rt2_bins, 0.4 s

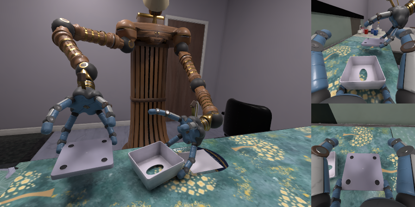R 877 -458 155, 76 4 -64, -42 -72 -55, 192, tips 0 -106 179, 105 0 179, 8 106 178, -106 -14 178. L 888 -199 110, 29 -95 -12, -65 -29 70, 195, tips 0 124 171, 122 0 171, -15 -119 172, -118 -14 173. Camera 1316 -380 365, -92 30 -24, 30 95 4

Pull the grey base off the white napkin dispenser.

0 127 110 83 127 130 120 24 128 128 128 128 128 128 128 128 128 128 128 127 128 128 129 128 128 128 0 128 128 128 128 128 128 135 126 127 124 133 127
